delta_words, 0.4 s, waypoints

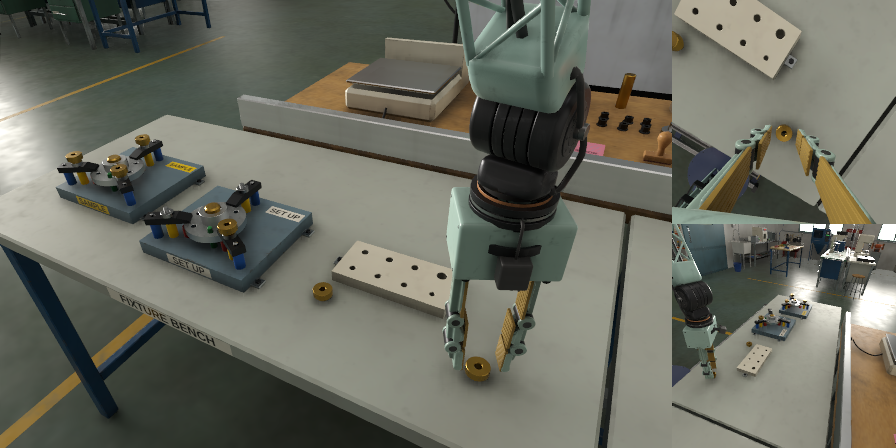R 175 526 423, 0 100 0, 100 0 -8, 49. Base. Camera 579, -3 58 81, 100 5 0

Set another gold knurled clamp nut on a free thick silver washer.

R down 20 B500500500
